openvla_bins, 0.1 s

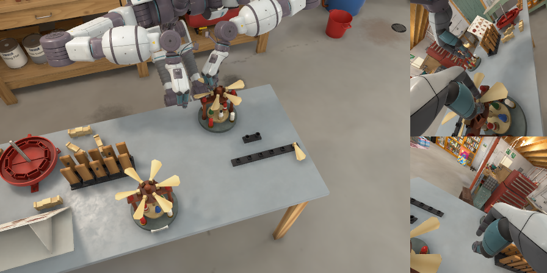R -92 -149 1331, 1 59 81, 15 80 -58, 7, tips 21 39 154, 23 78 155, 9 54 93. L 38 -235 1465, 13 66 74, 54 -68 50, 0, tips 22 -44 153, 25 -72 155, 8 -56 79. Base. Camera 1299, 0 -55 -83

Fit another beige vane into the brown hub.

128 128 128 128 128 128 14 128 128 128 128 128 128 128 128 128 128 128 128 129 128 128 0 128 128 128 128 127 128 128 128 128 128 128 128
